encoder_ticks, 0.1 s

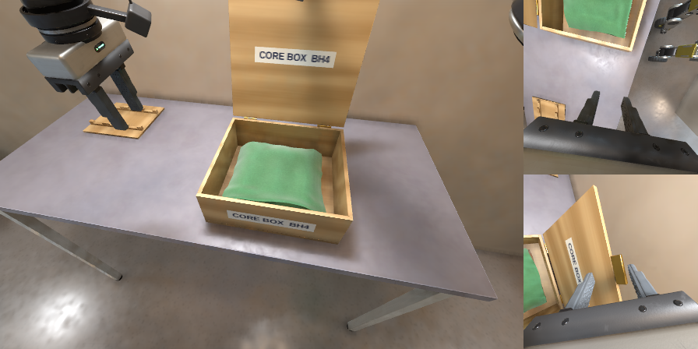R joints 106 13 -76 51 68 -72 -46, 695 -82 436, 72 13 -68, 69 -13 71, 60. L joints 111 53 -94 106 102 -94 -48, 437 227 292, 10 -2 -99, -98 19 -10, 39. Torso joints 477. Base. Head 0 49. Camera 118 0 498, 66 0 -75, 0 -100 0
3251,2191,1181,2633,2825,1230,1529,60,3315,2650,975,3252,3207,974,1506,39,477,0,0,2048,2047,2602

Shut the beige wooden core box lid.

3243,2179,1182,2604,2824,1244,1513,60,3315,2651,975,3252,3207,974,1506,39,477,0,0,2048,2047,2602
